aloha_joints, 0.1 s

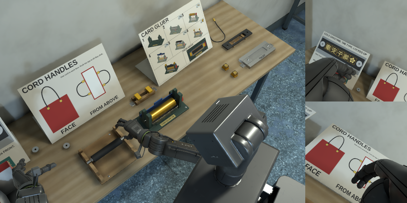R joints -8 7 -19 108 -44 -37 61, 514 -143 123, 61 4 -79, 77 -25 58, 46, tips 12 10 105, 20 68 105, 5 69 106, -8 34 55, -18 33 50. L joints 51 68 -33 121 71 -60 94, 528 214 449, 24 -79 -57, -91 -39 16, 81, tips 13 10 103, 18 -89 104, 3 -89 105, -11 -90 102, -24 -88 86. Torso joints 840. Base. Camera 51 346 1303, 31 -48 -82, -84 -54 0
[0.892, 1.185, -0.572, 2.114, 1.246, -1.054, 1.633, 1.00, 0.013, 0.010, 0.103, 0.018, -0.089, 0.104, 0.003, -0.089, 0.105, -0.011, -0.090, 0.102, -0.024, -0.088, 0.086, -0.142, 0.121, -0.331, 1.884, -0.773, -0.640, 1.069, 0.57, 0.012, 0.010, 0.105, 0.020, 0.068, 0.105, 0.005, 0.069, 0.106, -0.008, 0.034, 0.055, -0.018, 0.033, 0.050, 0.840, 0.000, 0.000, 0.000]

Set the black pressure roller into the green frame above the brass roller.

[0.891, 1.186, -0.571, 2.114, 1.247, -1.053, 1.632, 1.00, 0.013, 0.010, 0.103, 0.018, -0.089, 0.104, 0.003, -0.089, 0.105, -0.011, -0.090, 0.102, -0.024, -0.088, 0.086, -0.068, 0.032, -0.475, 1.686, -1.098, -0.693, 1.326, 0.57, 0.012, 0.011, 0.105, 0.020, 0.068, 0.105, 0.005, 0.068, 0.106, -0.008, 0.034, 0.055, -0.017, 0.033, 0.050, 0.840, 0.000, 0.000, 0.000]
